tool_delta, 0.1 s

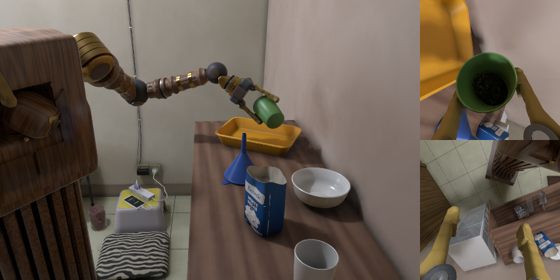R -345 159 455, 0 100 0, 60 0 80, 100. L 186 383 1069, 79 51 -34, 53 -85 -4, 75. Camera 539, 0 42 91, 100 0 0

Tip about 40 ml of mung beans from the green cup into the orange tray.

R500500500500500500500 L541469515489498484495
